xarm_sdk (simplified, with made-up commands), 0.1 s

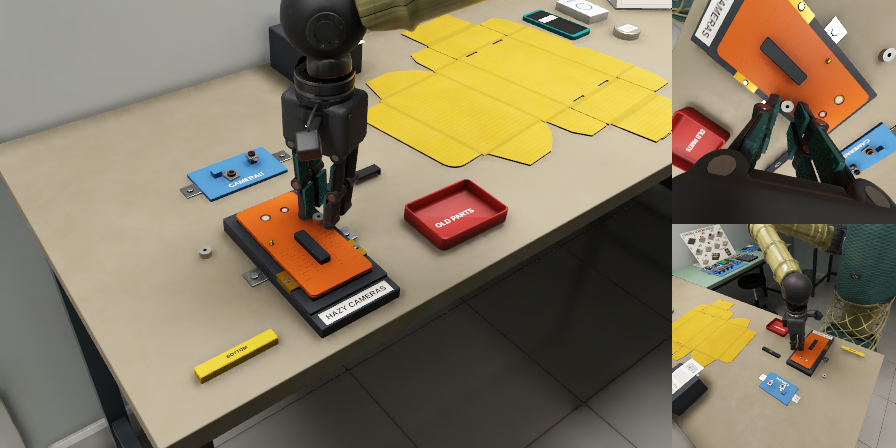R 756 36 49, 0 0 -100, 85 53 0, 21. Base. Camera 205 328 536, 67 -37 -64, -48 -88 1
arm.set_servo_cartesian([755.9, 35.8, 49.3, -179.8, 0.2, 122.2])
arm.set_gripper_position(159)
base.move(0.0, 0.0, 0.0)

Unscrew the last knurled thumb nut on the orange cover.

arm.set_servo_cartesian([748.3, 33.3, 50.1, -179.8, 0.1, 96.2])
